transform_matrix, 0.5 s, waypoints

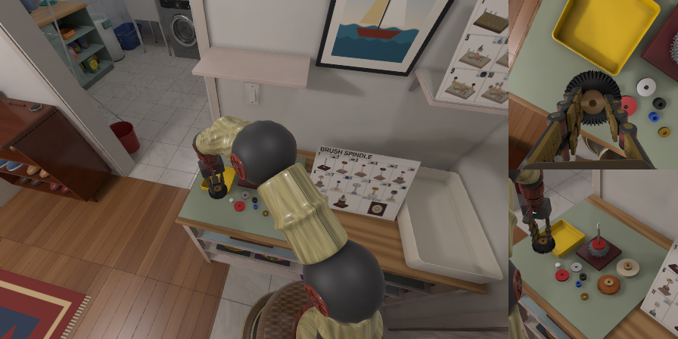R 552 382 969, 0 -1 -100, 40 -92 1, 31. Camera 52 200 1769, 60 2 -80, 4 -100 0
matrix: 0.918 0.398 -0.003 0.552 0.398 -0.917 -0.014 0.382 -0.008 0.011 -1.000 0.969; gripper: 0.031

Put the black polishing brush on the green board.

matrix: 0.917 0.398 -0.003 0.539 0.398 -0.917 -0.006 0.395 -0.005 0.004 -1.000 0.880; gripper: 0.021
